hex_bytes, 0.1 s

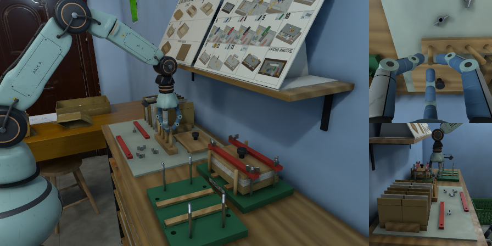R -81 388 1001, -1 100 0, 12 0 99, 24, tips 0 -20 146, 17 10 147, -17 10 146. Base. Camera 513, -1 35 94, 100 4 0

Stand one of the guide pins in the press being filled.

7FF806882800800800D50800800800800800800800800800800800800
